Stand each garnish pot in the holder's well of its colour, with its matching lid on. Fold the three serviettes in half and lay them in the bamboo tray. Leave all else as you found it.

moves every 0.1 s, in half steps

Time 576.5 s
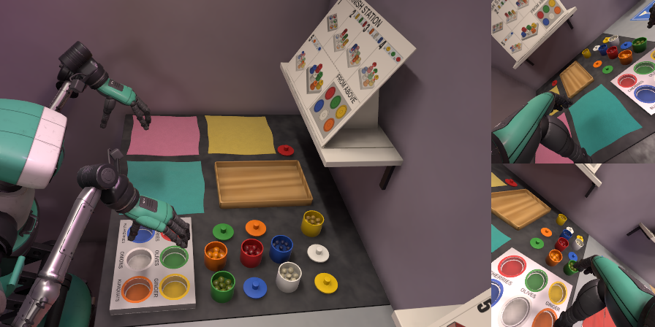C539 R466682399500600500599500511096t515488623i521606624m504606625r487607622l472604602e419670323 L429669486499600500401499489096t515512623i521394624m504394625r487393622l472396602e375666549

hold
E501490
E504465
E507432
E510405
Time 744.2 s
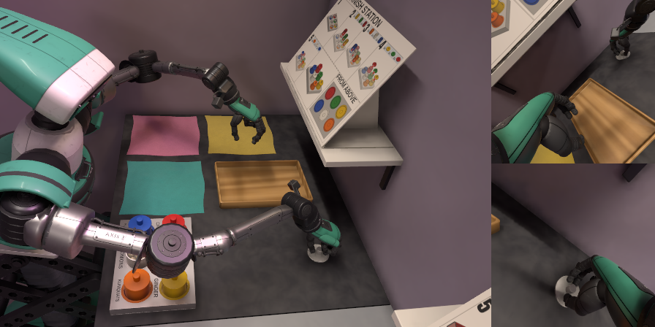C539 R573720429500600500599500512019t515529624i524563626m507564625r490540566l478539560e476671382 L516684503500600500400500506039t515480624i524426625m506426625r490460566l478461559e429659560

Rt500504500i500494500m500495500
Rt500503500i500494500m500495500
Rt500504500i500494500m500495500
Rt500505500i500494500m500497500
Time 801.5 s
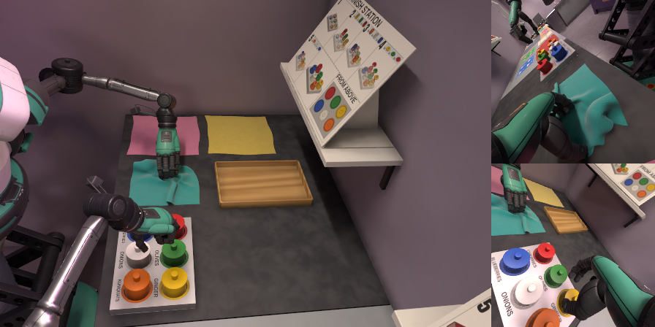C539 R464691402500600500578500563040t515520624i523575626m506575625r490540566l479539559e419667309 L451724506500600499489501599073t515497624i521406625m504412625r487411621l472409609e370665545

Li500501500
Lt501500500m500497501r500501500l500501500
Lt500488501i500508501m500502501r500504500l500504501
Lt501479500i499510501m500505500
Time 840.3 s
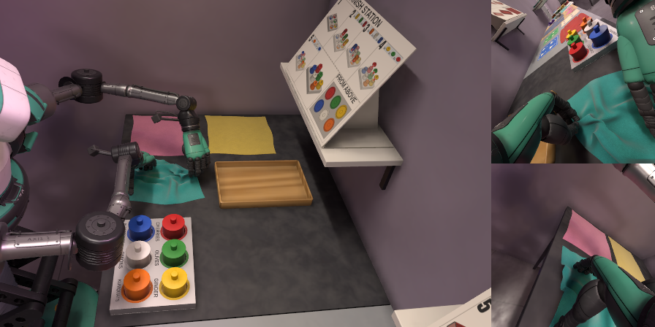C539 R433724492500600501509499600096t515484622i521604625m504605626r487606621l472604602e440669384 L475719498500600500463500593000t516455622i521442626m504445624r488449622l472447609e387670539

hold
Rm500504499
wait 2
Rt500501500m500502500
Rm500501500
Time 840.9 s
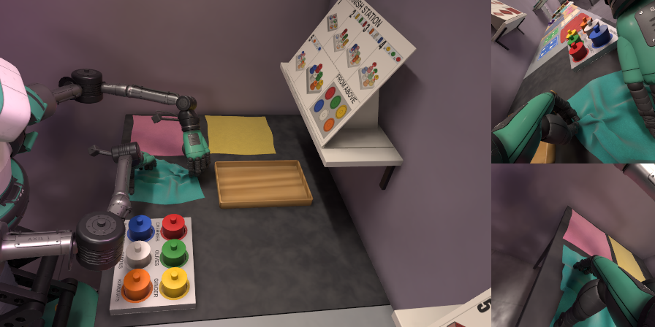C539 R433724492500600501510499600096t515487623i521604625m504609625r487606621l472604602e440669384 L475719498500600500463500593000t516455622i521442626m504445624r488449622l472447609e387670539

Rt500502501
Rm500500501
hold
Rm500499501
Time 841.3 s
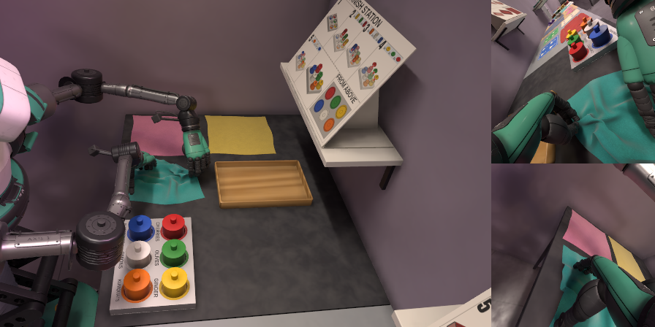C539 R433724492500600501510499600096t515488623i521604625m504608625r487606621l472604602e440669384 L475719498500600500463500593000t516455622i521442626m504445624r488449622l472447609e387670539

hold
Rm500499500
R500494500498504499500
R501484503498506499500t500504501i500497501m500496500r500496500l500498501
R501478505t500507502i500498501m500498500r500494500l500496502
R501478505499502502500t500512503i500496501m500497500l500496502
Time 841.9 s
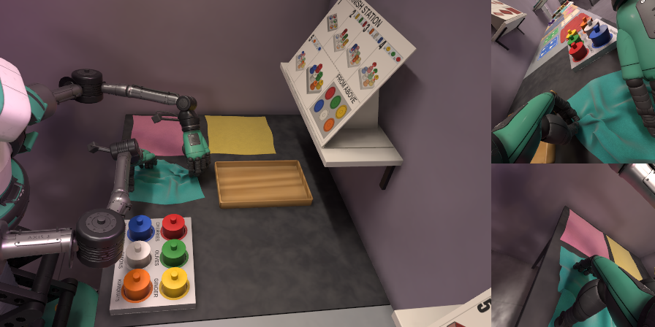C539 R433722493501600500512500599096t515492624i521602625m504605625r487603621l472602604e440667384 L475719498500600500463500593000t516455622i521442626m504445624r488449622l472447609e387670539

R503482507t500503500i501500500l500501499
R504488509t500502500i500496500m500495500r500496500l500501500
Rt499499499m500495500
Rm500495500
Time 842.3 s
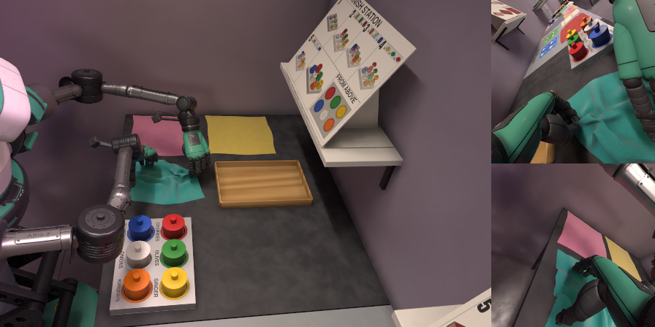C539 R434719494500600500513500599087t515497625i521598626m504601625r487598621l472602604e440666386 L475719498500600500463500593000t516455622i521442626m504445624r488449622l472447609e387670539

Rt500501500i500501500m500499500l500498501
Rt500508501i500497501m500498500r500497500l500494503
Rt500503500i500496500m500495500r500494500l500498501
Rt500507499i500490499m500490500r500489500l500495502
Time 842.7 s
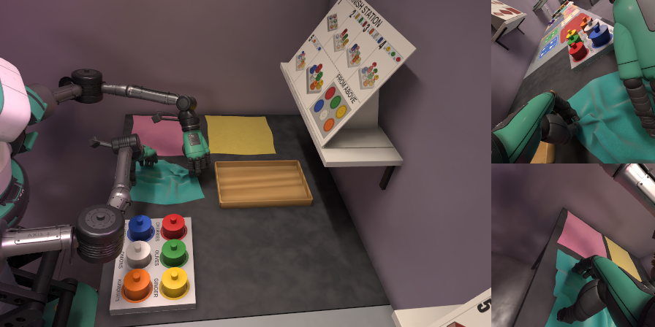C539 R434719494500600500513500599078t515502625i521594626m504596625r487593621l472598606e440666386 L475719498500600500463500593000t516455622i521442626m504445624r488449622l472447609e387670539

Rt500507499i500492499m500488500r500487501l501492503
Rt500509499i500491499m500488500r500494500l500493503
Rt500502500i500498500m500499500r500497500l500491502
Rt500511500i500493500m500498500r500497500l500491501
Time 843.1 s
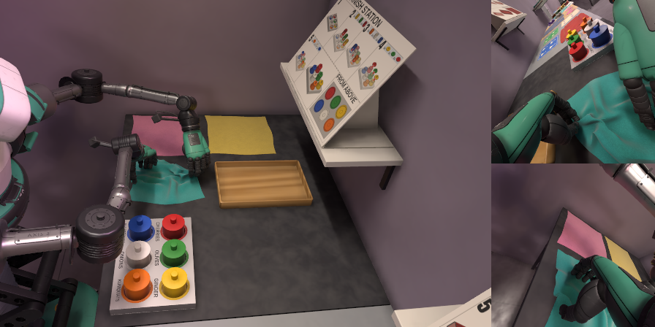C539 R434719494500600500513500599061t515509624i521585625m504586625r487584621l472587609e440666386 L475719498500600500463500593000t516455622i521442626m504445624r488449622l472447609e387670539

Rt500503500i500496500m500496500l500495500
Rt500505500m500497500l500498500
Rt501512498i500492499m500494499
R501502503t500501500i500499500m500499500
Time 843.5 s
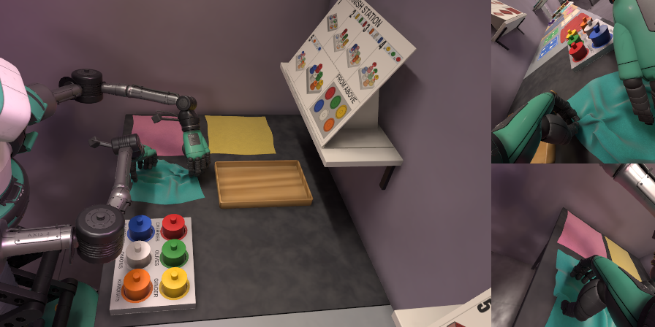C539 R434719494500600500513500599044t515520624i521577625m504581625r487581622l472583609e440666386 L475719498500600500463500593000t516455622i521442626m504445624r488449622l472447609e387670539

R502510504t500497500m500499500
R501518505
R501520503
R500518500
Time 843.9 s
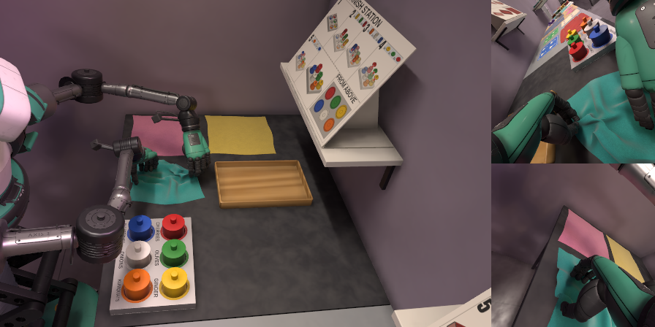C539 R434723495500600500513500599051t515514624i521580625m504581625r487581622l472583609e439668387 L475719498500600500463500593000t516455622i521442626m504445624r488449622l472447609e387670539

R500516500
R500514500
hold
hold
hold
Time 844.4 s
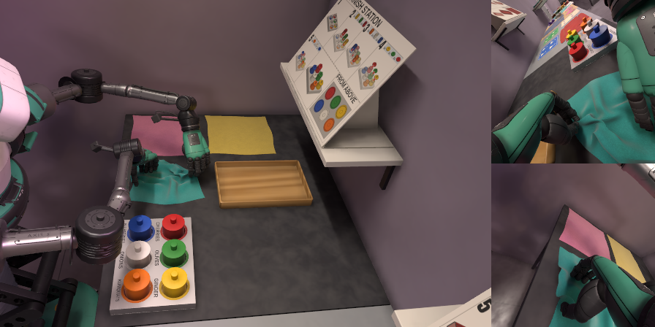C539 R434724495500600500513500599051t515513624i521580625m504580625r487581622l472583609e439668387 L475719498500600500463500593000t516455622i521442626m504445624r488449622l472447609e387670539

Rt500503500i500499500m500499500r500496500l500495500
Rt501512499i500494500m500497500r500494500l500494500
R501510498t501520497i500490499m500495499
Rt502523496i500490498m500494499l500497500
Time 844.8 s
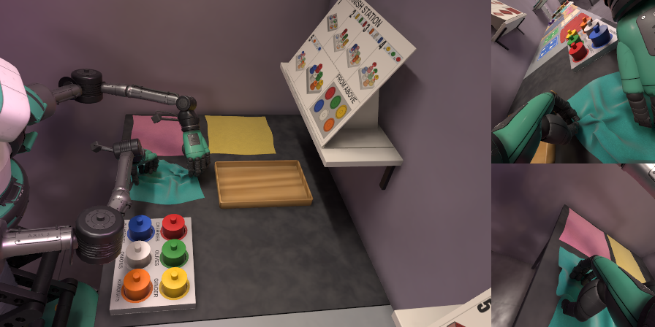C539 R434724495500600500513500599039t515522623i521575625m504578624r487575622l472577609e439668387 L475719498500600500463500593000t516455622i521442626m504445624r488449622l472447609e387670539

Rt502521496i500490498m500493499r500497500l500497500
Rt501509499i500491499m500495500r500495500l500495500
Rt500500501i500493500m500495500r500494500l500495500
Rt499495502i500495500r500495500l500495500
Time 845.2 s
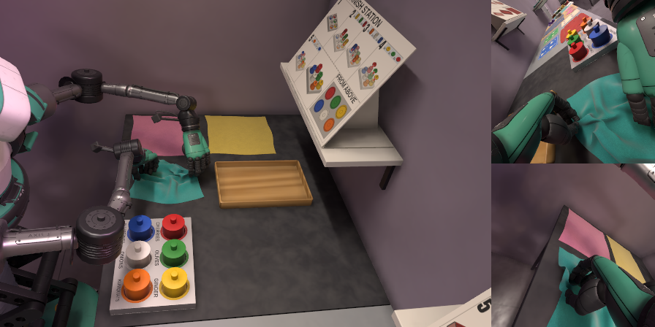C539 R434724495500600501513499599021t516536621i521572625m504571624r487570622l472572609e439669387 L475719498500600500463501593000t516455622i521442626m504445624r488449622l472447609e387670539

Rt499495502m500497501r500496500l500495500
R500510496t499495502i500495500m500499501r500497500
Rt500498501i500494500
R500512496t500503499i500491499m500497500r500498500l500498500
Rt500507498i500489498m500496499r500498500
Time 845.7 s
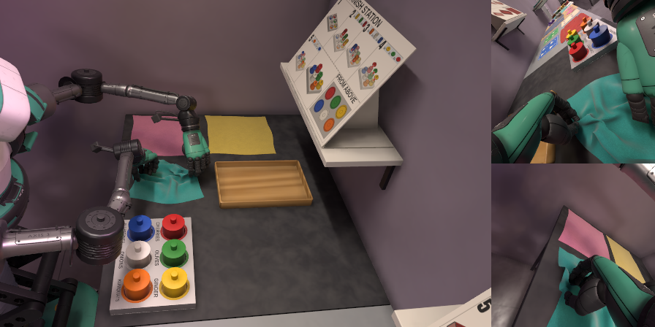C539 R434724496500600501513499599021t516533622i521571625m504568625r487566622l472567609e439669387 L475719498500600500463500593000t516455622i521442626m504445624r488449622l472447609e387670539

Rt501513496i500486497m500495499r500498500l500498500
Rm500496499r500498500
Rt501506499r500498500l500498500
R500512493t500499501i500490499r500498500l500498500
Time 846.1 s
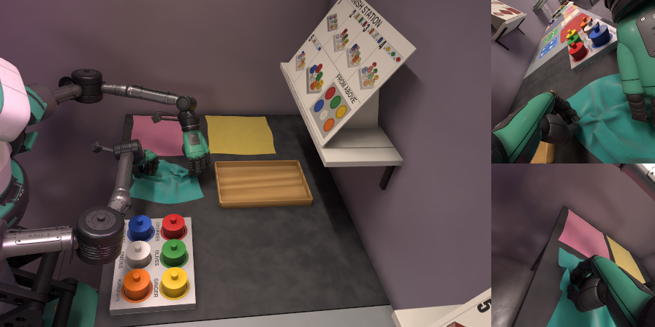C539 R434724496500600502513498599006t517544620i521567624m504564624r487563622l472565609e439669387 L475719498500600500463501593000t516455622i521442626m504445624r488449622l472447609e387670539

Rt499494502i500493499r500498500l501497500
Rt499493503i500494500m500500501r500498500
Rt499493502i500495499r500498500l500498500
Rt499494502
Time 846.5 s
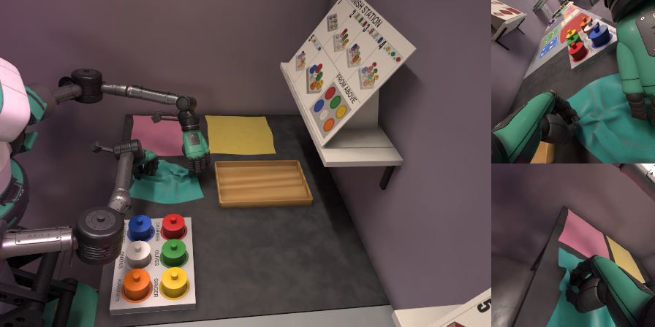C539 R434724496500600502513498599013t516538622i521567625m504564625r488561622l472562609e439669387 L475719498500600500463500593000t516455622i521442626m504445624r488449622l472447609e387670539

Ri500495499r500498500l500499500
Rt500495502i500496500
hold
Rt500498501i500495499
Ri500494499m500499500l500499500
Rt501505499i500491498m500497500
Rt501511496i499487497m500496499
Rt501513495i499486496m500496498r500499500
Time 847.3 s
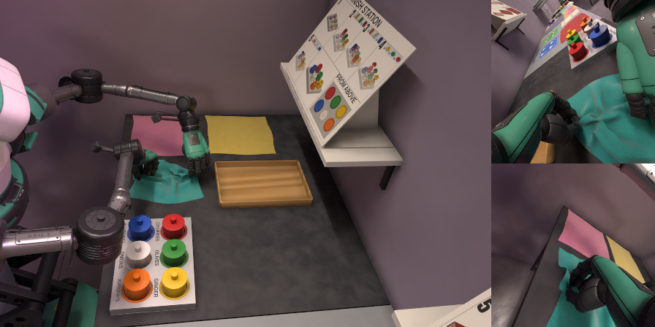C539 R434724496500600502513498599008t516540622i521567626m504561625r488559622l472561609e439669387 L475719498500600500463500593000t516455622i521442626m504445624r488449622l472447609e387670539

Rt501510496i499485496m500496499l500499500
R500514493t501506498
Ri500488497r500499500
Rt501505498i500488497m500497499r500498500l500498500
Rm500496499
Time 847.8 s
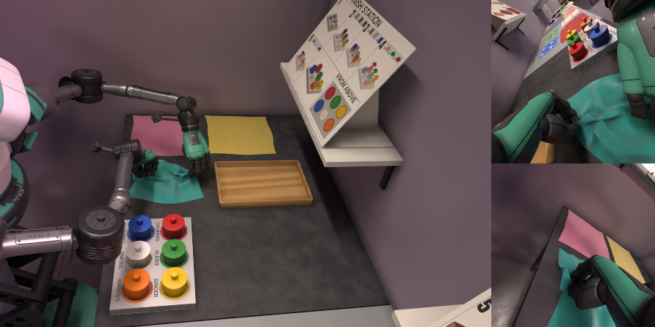C539 R434724496500600502513498599000t516548619i521562625m504560624r488557622l472559609e439669387 L475719498500600500463500593000t516455622i521442626m504445624r488449622l472447609e387670539

Ri500487497
Rt501506498i500487496r500499500l500499500
Rm501495498r500499500l500499500
R500516493i499486495r500498500
Rt501507497i499486496l500499500
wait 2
Rl500499500
R500512493m500494498
R501510491
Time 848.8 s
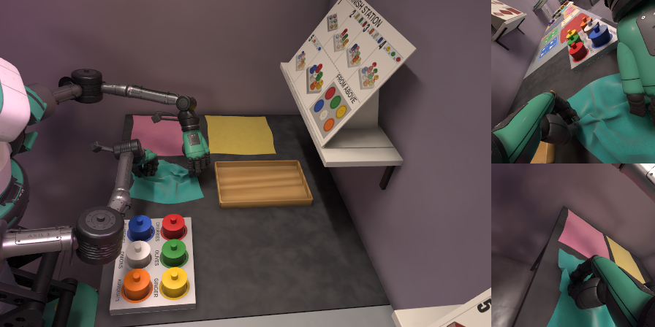C539 R434724496500600502513498599000t516547620i520562626m504559625r488554622l472556609e439669387 L475719498500600500463500593000t516455622i521442626m504445624r488449622l472447609e387670539

R500508493t501508497
R501506494i500486495r500499500
R500504496
R500502496i500486495l500499500
hold
R499500497
R499498497
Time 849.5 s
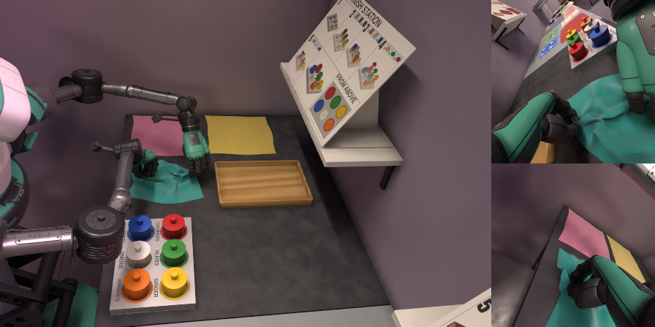C539 R434724495500600500513500599000t517547620i521561626m504560626r488553622l472555609e439668387 L475719498500600500463500593000t516455622i521442626m504445624r488449622l472447609e387670539

R499494497
R501490498
R500488500
R500488500
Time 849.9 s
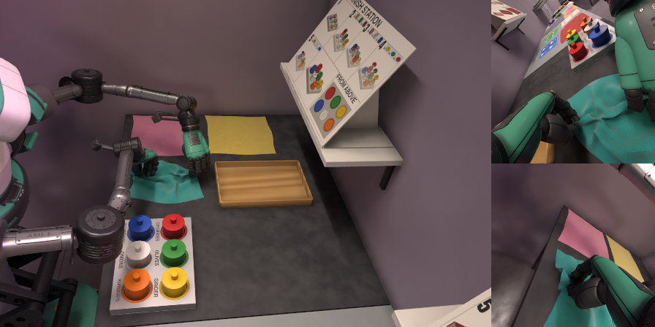C539 R434722495500600500513500599000t517547620i521560626m504560626r488553622l472555609e439667387 L475719498500600500463500593000t516455622i521442626m504445624r488449622l472447609e387670539

R499486502
R500484500
R500486500
R500492500
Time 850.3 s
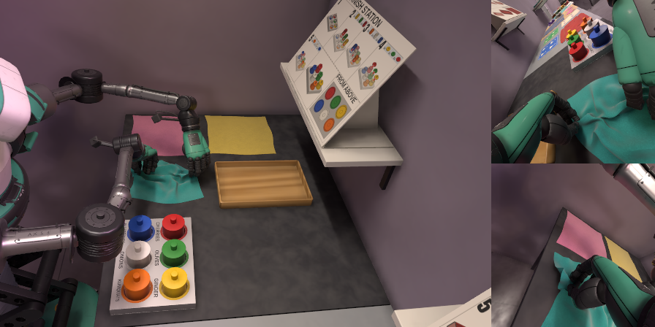C539 R434719495500600500513500599000t517547620i521560626m504560626r488553622l472555609e440666387 L475719498500600500463500593000t516455622i521442626m504445624r488449622l472447609e387670539

R500496500
hold
hold
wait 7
R498492499 L500492500
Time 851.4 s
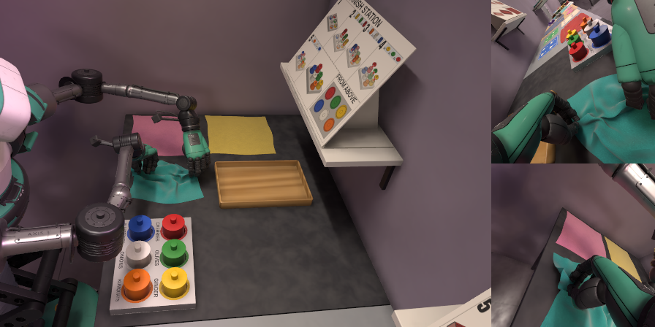C539 R434719495500600500513500599000t517547620i521560626m504560626r488553622l472555609e440666387 L475719498500600500463500593000t516455622i521442626m504445624r488449622l472447609e387670539

R498486499 L502484501
R501476498 L503476499
R501472498 L504472500
R499468497 L504468500
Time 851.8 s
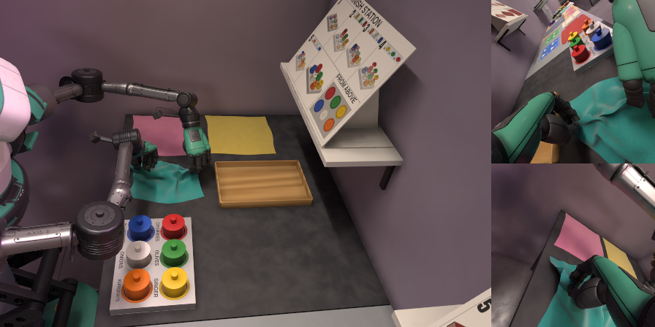C539 R435715495500600500513500599000t517547620i521560626m504560626r488553622l472555609e440664386 L475715498500600500463500593000t516455622i521442626m504445624r488449622l472447609e387669539

R498468499 L504468500
R500468500 L504468500
R498470499 L504468500
R499470497 L504468500
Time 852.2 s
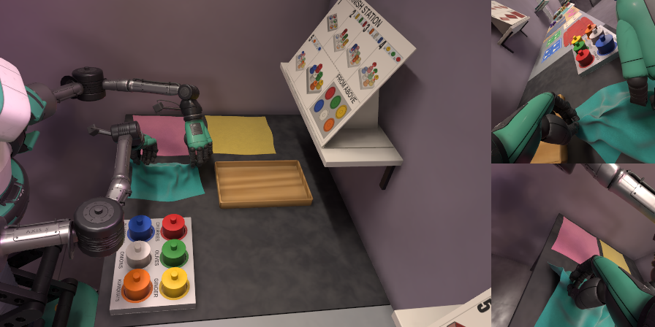C539 R434708494500600500513500599000t517547620i521560626m504560626r488553622l472555609e440661386 L476708498500600500463500593000t516455622i521442626m504445624r488449622l472447609e389667538

R501468498500502500500 L504468500
R500468500e501476498 L504468500500498500500
R498470499500504500500e501466498 L504468500
R498470499500504500500e500466496 L504468500500496500500
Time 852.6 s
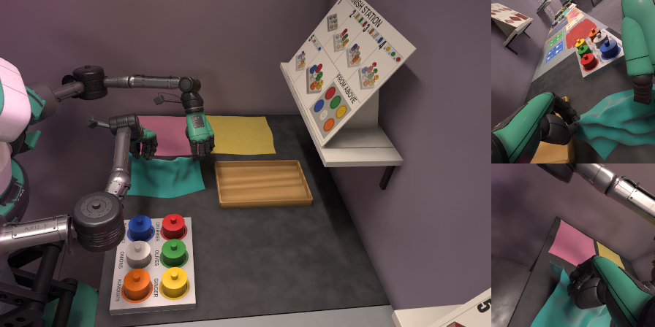C539 R434702494500600500514500599000t517547620i521560626m504560626r488553622l472555609e441656386 L477702498501600500462500593000t516455622i521442626m504445624r488449622l472447609e390666538

R499468497500504500500 L504468500
R501468498500506500500 L505468499500496500500
R500470500500506500500 L504470500500496500500
R500476500500504500500 L504474500500496500500
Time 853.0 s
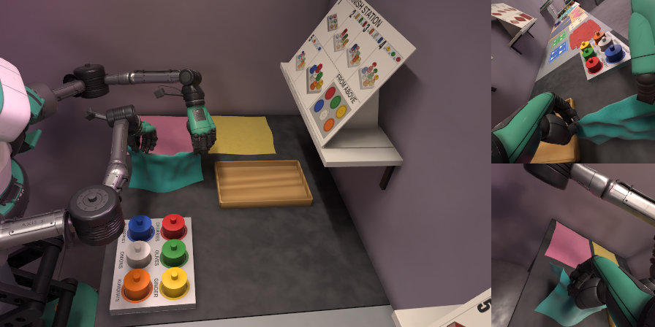C539 R435696494500600500518500598000t517547620i521560626m504560626r488553622l472555609e440651386 L478696498500600500460500592000t516455622i521442626m504445624r488449622l472447609e391664538

R500482500500504500500e498480499 L502482501500496500500
Re498482499 L500492500
hold
hold
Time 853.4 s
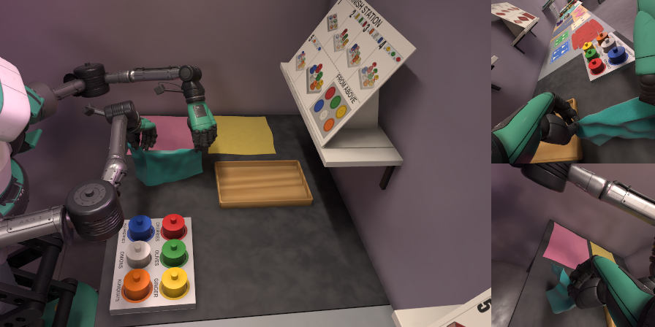C539 R435693494500600500520500598000t517547620i521560626m504560626r488553622l472555609e440648386 L479693499500600500458500591000t516455622i521442626m504446624r488449622l472447609e391663538

hold
hold
R498498499
hold
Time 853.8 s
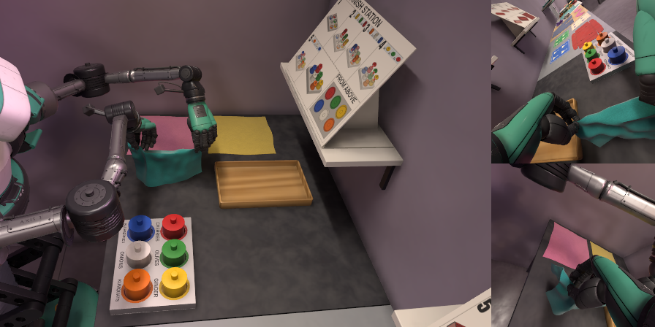C539 R435693494500600500520500598000t517547620i521560626m504560626r488553622l472555609e440648386 L479693499500600500458500591000t516455622i521442626m504446624r488449622l472447609e391663538

hold
hold
hold
hold
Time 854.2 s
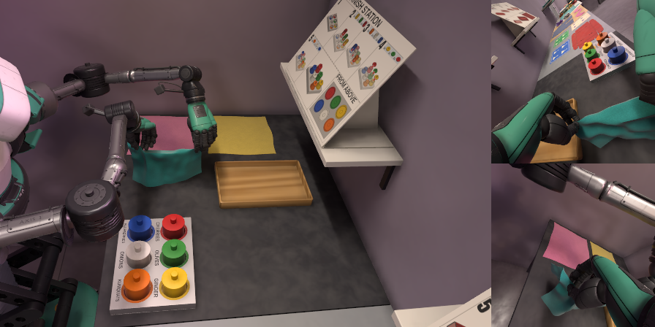C539 R434693494500600500520500598000t517547620i521560626m504560626r488553622l472555609e440648386 L479693499500600500458500591000t516455622i521442626m504446624r488449622l472447609e391663538

hold
hold
hold
hold
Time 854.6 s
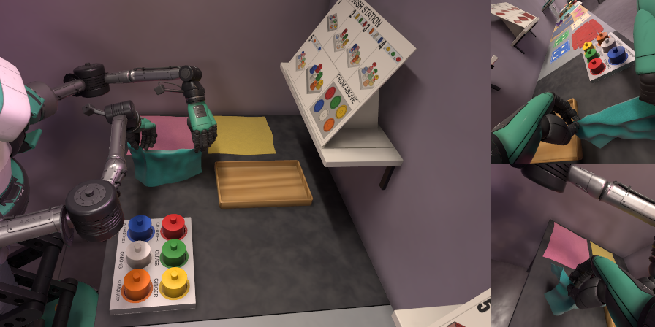C539 R434693494500600500520500598000t517547620i521560626m504560626r488553622l472555609e440648386 L479693499500600500458500591000t516455622i521442626m504446624r488449622l472447609e391663538

hold
hold
hold
hold
